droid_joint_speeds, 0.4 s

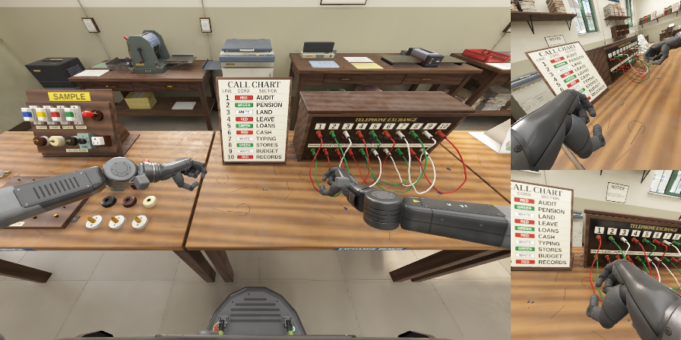R joints 89 71 -118 131 3 -51 132, 452 -231 141, 39 42 -82, 89 -39 23, 7, tips 18 31 107, 18 63 108, 6 43 74, -10 40 66, -22 40 59. L joints 80 70 -99 108 132 -20 -32, 451 185 155, 1 -52 -85, -77 54 -34, 7, tips 18 -31 106, 18 -63 108, 6 -43 74, -10 -40 66, -21 -39 60. Torso joints 320. Base. Head 0 46. Camera 82 0 611, 68 0 -73, 0 -100 0

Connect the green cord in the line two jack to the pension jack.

[0.48, 0.06, -0.40, -0.48, 0.36, 1.65, -1.14, 0.93, 0.000, 0.000, 0.000, 0.000, 0.000, 0.000, 0.000, 0.000, 0.000, 0.000, 0.000, 0.000, 0.000, 0.000, 0.000, -0.02, 0.01, 0.03, -0.02, 0.03, -0.03, -0.04, 0.93, 0.000, 0.000, 0.000, 0.000, 0.000, 0.000, 0.000, 0.000, 0.000, 0.000, 0.000, 0.000, 0.000, 0.000, 0.000, 0.000, 0.000, 0.000, 0.000, 0.00, 0.00]
